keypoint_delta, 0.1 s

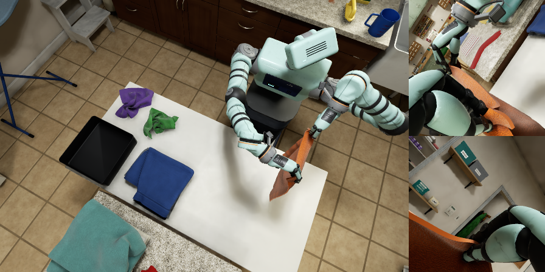R 318 772 160, 54 71 -44, 55 -70 -45, 0, tips 13 36 105, 18 44 106, 3 42 106. L 402 770 325, 1 99 -12, 60 9 80, 0, tips 11 -29 105, 18 -41 105, 3 -44 105. Base. Camera 2014, 1 93 37, 100 -1 0

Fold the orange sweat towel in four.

R500500500500500500500500500t506544473i497473484m502484490 L500500500t507462477i496527483m501512493 B500500500
